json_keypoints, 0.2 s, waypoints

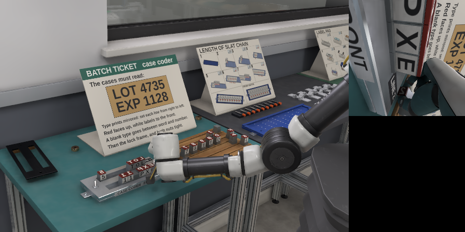R 517 -392 16, -42 -69 -59, 86 -52 0, 5, tips 15 33 124, 16 61 125, 7 44 71, -10 40 63, -21 39 57. Base. Camera 335 744 637, 14 -91 -38, -98 -17 5
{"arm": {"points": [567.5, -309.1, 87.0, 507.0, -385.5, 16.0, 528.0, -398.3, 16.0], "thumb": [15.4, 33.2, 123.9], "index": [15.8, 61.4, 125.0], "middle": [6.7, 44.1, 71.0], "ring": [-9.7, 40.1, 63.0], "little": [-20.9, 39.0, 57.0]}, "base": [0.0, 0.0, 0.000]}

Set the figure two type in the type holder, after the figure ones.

{"arm": {"points": [567.6, -309.1, 115.3, 509.2, -386.5, 43.9, 526.3, -396.8, 43.9], "thumb": [17.2, 50.7, 117.5], "index": [18.7, 43.2, 118.4], "middle": [6.7, 44.0, 68.7], "ring": [-9.8, 40.2, 60.8], "little": [-20.5, 39.6, 54.8]}, "base": [0.0, -0.1, 0.000]}
